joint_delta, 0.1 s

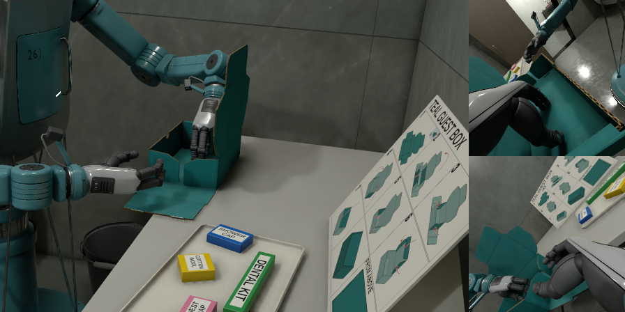R joints -11 23 -2 112 105 -31 15, 429 -151 76, 22 97 6, 96 -21 -18, 41, tips 15 19 125, 21 75 126, 4 75 125. L joints 51 21 -44 85 71 -79 -51, 495 69 17, 1 0 -100, 1 100 0, 56, tips 15 -10 124, 22 -81 125, 4 -82 125. Torso joints 269. Camera 746 -1101 456, -14 93 -34, 98 17 7

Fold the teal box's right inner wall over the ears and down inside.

R414511526539508532560508t500497500i500504500m500504500 L492497492483490510488501t500499500i499497500m500499500 T499
